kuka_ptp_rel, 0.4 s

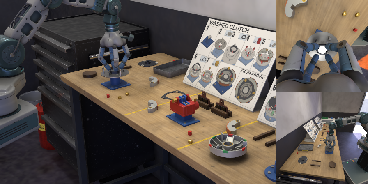R joints -32 51 39 75 0 66 -155, 644 -68 89, 0 0 -100, -72 70 0, 36, tips 0 -27 158, 28 0 157, 0 28 158, -28 0 157. Torso joints 588. Base. Camera -811 -1214 654, 76 54 -35, 56 -83 -5

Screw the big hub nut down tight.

PTP_REL {A1 0.51, A2 -0.56, A3 0.84, A4 0.27, A5 -0.08, A6 -0.76, A7 -4.00}
GRIP(27.0)
SET_thumb({thumb_x 0.0, thumb_y 3.4, thumb_z 0.0})
SET_index({index_x -3.7, index_y 0.0, index_z 0.0})
SET_middle({middle_x 0.0, middle_y -4.0, middle_z 0.2})
SET_ring({ring_x 3.6, ring_y 0.0, ring_z 0.2})
